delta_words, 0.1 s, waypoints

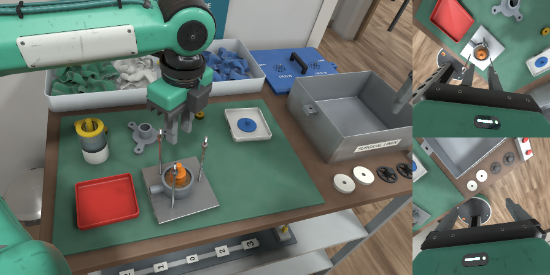R 471 331 436, 0 100 0, 99 0 -13, 110. L -5 393 389, 1 100 -1, 61 0 79, 30. Base. Camera 591, 8 72 69, 99 -12 0

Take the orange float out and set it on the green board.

R right 0 tipaway 0 L down 5 tipaway 0 B500500500
